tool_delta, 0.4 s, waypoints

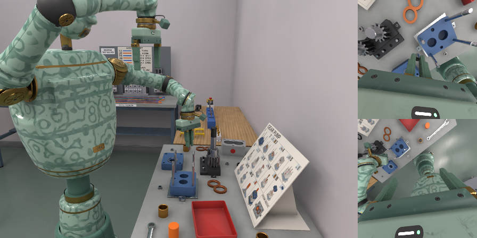R -108 70 898, 0 100 0, -46 0 -89, 110. L 51 441 1094, 7 99 -8, -78 1 -62, 10. Base. Camera 621, 0 28 96, 100 0 0

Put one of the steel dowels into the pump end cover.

R500500500 L522582483495500543490
